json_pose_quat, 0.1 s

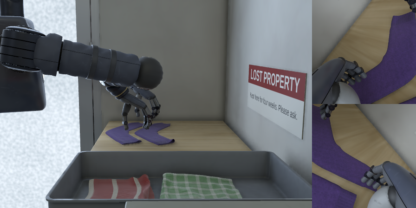R 469 71 65, 1 0 -100, 100 -5 1, 58, tips 15 10 124, 21 83 126, 4 84 125, -13 84 122, -27 86 109. L 589 283 64, 0 0 -100, -69 73 0, 59, tips 15 -10 124, 21 -84 125, 4 -83 125, -13 -84 122, -28 -86 109. Base. Camera 37 -1181 355, 38 91 -15, 93 -38 0
{"right": {"position": [0.469, 0.071, 0.065], "rotation": [0.002, 0.725, 0.689, 0.002], "gripper": 0.058, "thumb": [0.015, 0.010, 0.124], "index": [0.021, 0.083, 0.126], "middle": [0.004, 0.084, 0.125], "ring": [-0.013, 0.084, 0.122], "little": [-0.027, 0.086, 0.109]}, "left": {"position": [0.589, 0.283, 0.064], "rotation": [0.002, -0.369, 0.929, -0.001], "gripper": 0.059, "thumb": [0.015, -0.010, 0.124], "index": [0.021, -0.084, 0.125], "middle": [0.004, -0.083, 0.125], "ring": [-0.013, -0.084, 0.122], "little": [-0.028, -0.086, 0.109]}, "base": [0.000, 0.000, 0.000]}

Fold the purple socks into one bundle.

{"right": {"position": [0.469, 0.070, 0.064], "rotation": [0.001, 0.725, 0.689, 0.003], "middle": [0.005, 0.083, 0.125], "ring": [-0.012, 0.084, 0.121]}, "left": {"position": [0.590, 0.280, 0.064], "rotation": [0.002, -0.369, 0.930, 0.001], "ring": [-0.012, -0.083, 0.121], "little": [-0.027, -0.085, 0.109]}, "base": [-0.014, 0.000, 0.070]}
